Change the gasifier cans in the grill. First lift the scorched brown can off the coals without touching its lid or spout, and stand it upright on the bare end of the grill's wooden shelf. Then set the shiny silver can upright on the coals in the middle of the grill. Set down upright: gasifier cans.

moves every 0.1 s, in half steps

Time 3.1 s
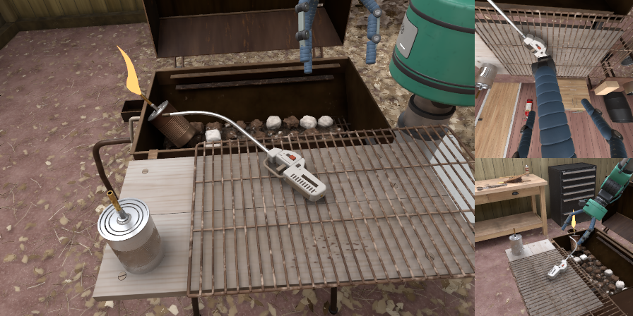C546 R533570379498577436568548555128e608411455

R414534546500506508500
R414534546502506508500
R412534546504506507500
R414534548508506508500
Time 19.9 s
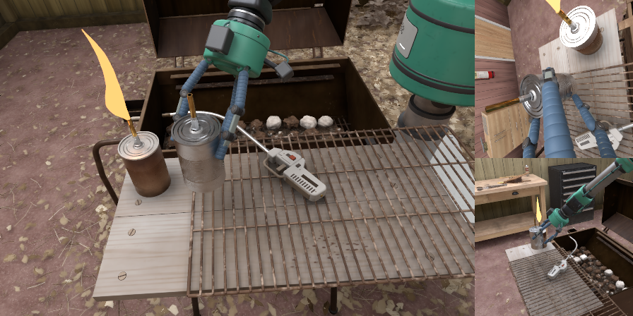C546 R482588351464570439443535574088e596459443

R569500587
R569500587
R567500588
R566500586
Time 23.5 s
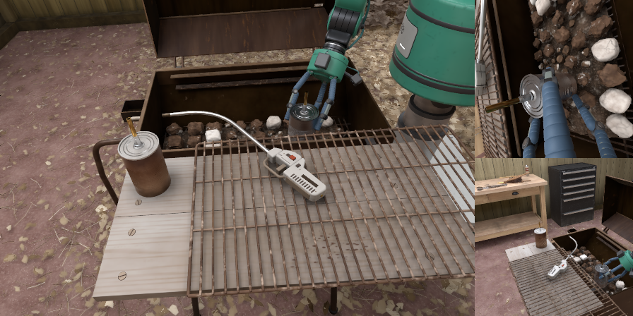C546 R540641425461570441447536577088e594463470

hold
R500502500500500500527
hold
hold
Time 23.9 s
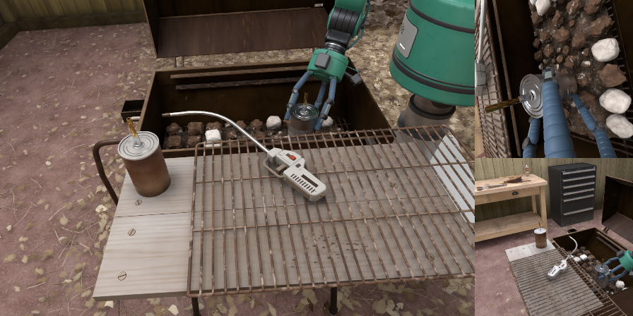C546 R540641425461570441447536577092e594463470

hold
hold
hold
R503494503500502500500
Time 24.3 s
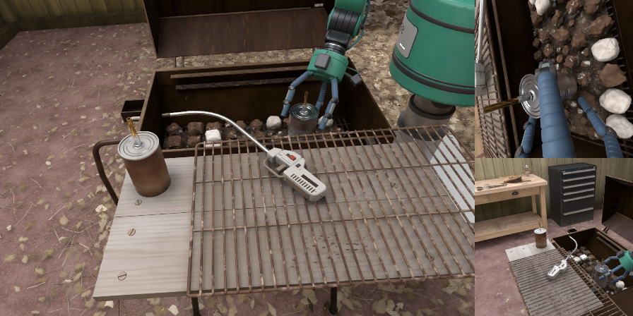C546 R540641425461570441447536577115e594464470

R507482511500504500500
R510468518500506500500
R516454525500508500500
R519442531500510500500
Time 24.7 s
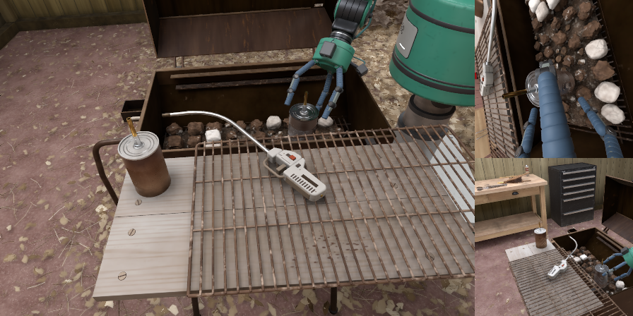C546 R543633430458570443451536580115e600457472

R519432531500510500500
R517428529500512500500
R514420528500512500500
R513414524500512500500
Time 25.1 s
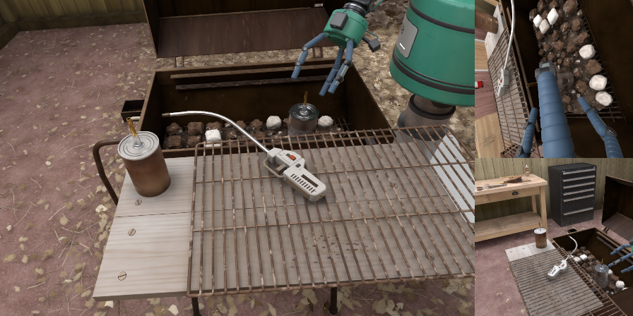C546 R547616436453570447459535584115e613443474

R510414518500512500500
R509420512500512500500
R505434511500510500500
R504448507500506498500
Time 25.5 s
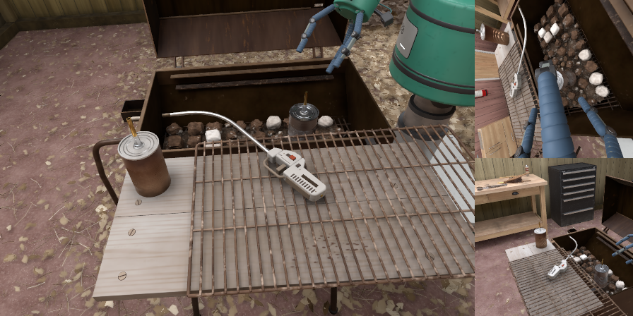C546 R548600439448571452466535587115e630429473

R501462506500504498500
R501476504
hold
hold
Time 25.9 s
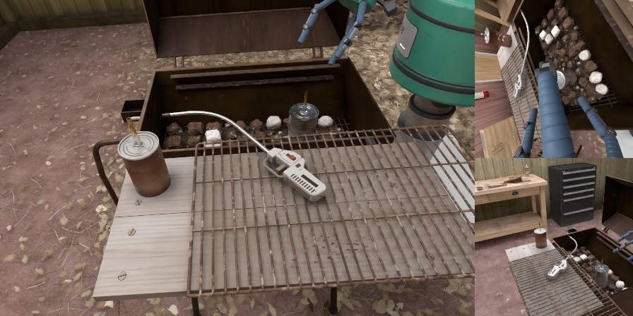C546 R549596440448571452468535588115e635425473

hold
hold
hold
hold
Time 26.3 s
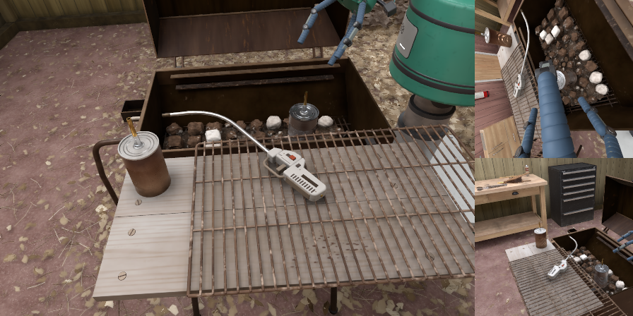C546 R549596440448571452467535588115e634425473

hold
hold
hold
hold
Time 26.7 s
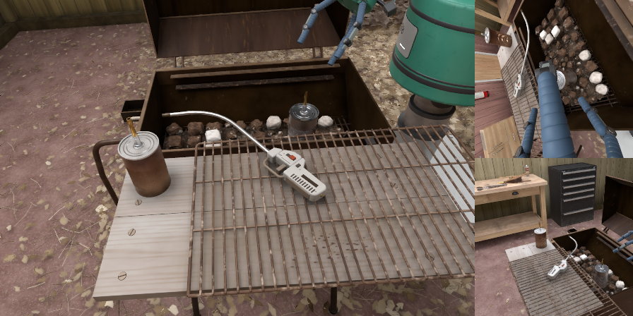C546 R549596440448571452467535588115e634425473

hold
R500498500
hold
hold
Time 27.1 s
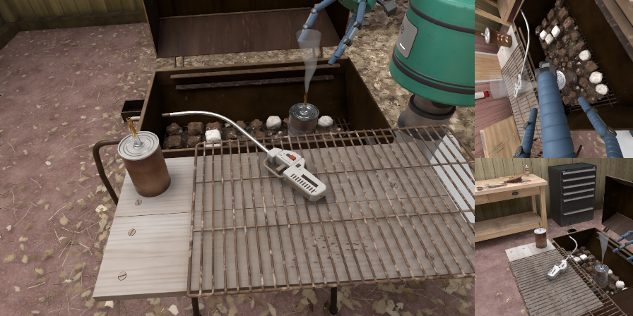C546 R549596440448571452467535588115e635425473

hold
hold
hold
hold
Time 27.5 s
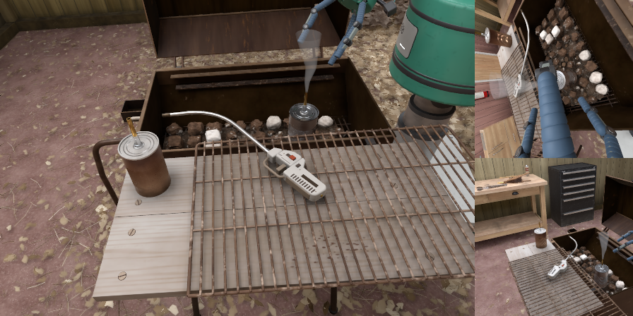C546 R549596440448571452467535588115e635425473

done
